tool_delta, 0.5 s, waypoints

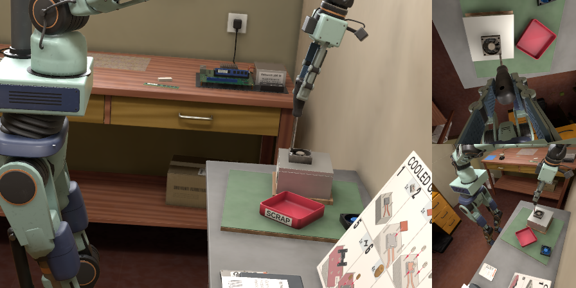R 241 431 1643, -25 97 -5, 13 -1 -99, 30. Base. Camera 708, 3 34 94, 100 -8 0

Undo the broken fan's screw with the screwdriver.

R499501496502500505471
